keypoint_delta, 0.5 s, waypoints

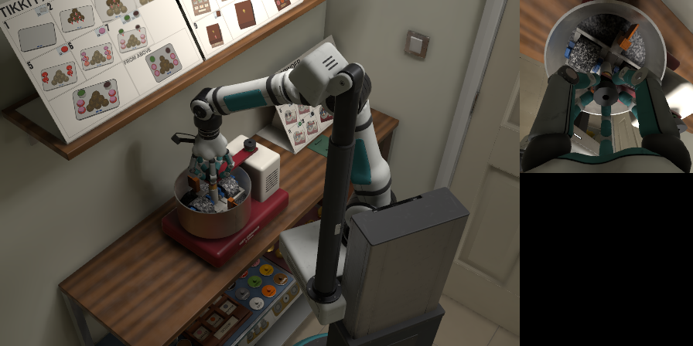R -140 1184 1290, 0 100 0, 88 0 47, 42, tips 0 -28 145, 27 -9 146, 17 23 146, -18 24 146, -28 -9 146. Base. Camera 2286, 0 68 74, 100 0 0

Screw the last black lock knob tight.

R500500501552500461450500536t500497501i503500501m501502501r500501501l498499501 B500500500
